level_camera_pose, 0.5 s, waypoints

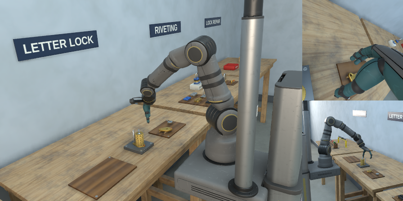R -49 471 1139, 0 100 0, -3 0 100, 68, tips 12 -1 105, 20 79 106, 5 79 105. Base. Camera 595, -2 32 95, 100 7 0
R488618535500600500497500600068t500500500i500500500m500500500 B500500500

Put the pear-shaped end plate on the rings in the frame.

R490622546500600500449500586074t500496500i500504500m500505500
